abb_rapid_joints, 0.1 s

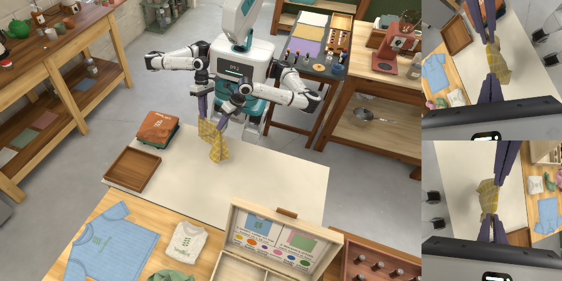R joints 99 31 -73 116 -93 92 9, 440 -47 1079, 36 20 -91, 92 -26 30, 9. L joints 100 36 -78 104 -82 83 -38, 475 57 1078, 21 -33 -92, -92 26 -30, 2. Torso joints 355. Base. Camera 1292 377 2018, -59 -26 -76, -41 91 0
T_ROB_R: MoveAbsJ [99.3,31.0,-73.3,116.0,-93.5,92.5,8.7], vmax, fine, tool0;
T_ROB_R: g_MoveTo 8.7;
T_ROB_L: MoveAbsJ [100.5,36.2,-77.7,104.0,-82.0,82.9,-38.0], vmax, fine, tool0;
T_ROB_L: g_MoveTo 1.7;
Set_torso [354.5];
Set_base [0.0,0.0,0.0];

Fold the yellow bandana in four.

T_ROB_R: MoveAbsJ [99.2,32.4,-72.4,114.4,-93.1,91.4,-0.4], vmax, fine, tool0;
T_ROB_R: g_MoveTo 5.6;
T_ROB_L: MoveAbsJ [102.2,36.5,-77.9,106.7,-84.2,82.8,-29.8], vmax, fine, tool0;
T_ROB_L: g_MoveTo 0.0;
